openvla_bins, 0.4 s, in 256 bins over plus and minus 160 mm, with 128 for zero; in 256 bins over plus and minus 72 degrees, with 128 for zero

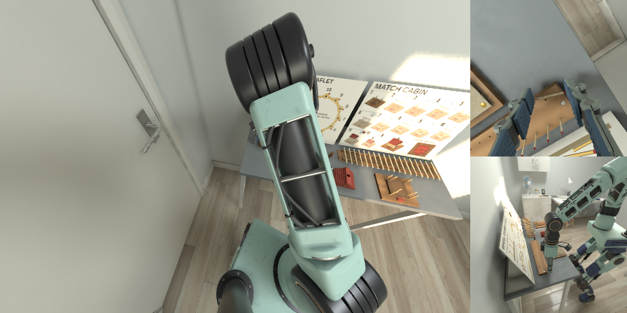R 132 -74 762, 1 54 84, -83 -46 31, 46. Camera 649, 0 -54 -84

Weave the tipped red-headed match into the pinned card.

143 118 95 127 92 72 76
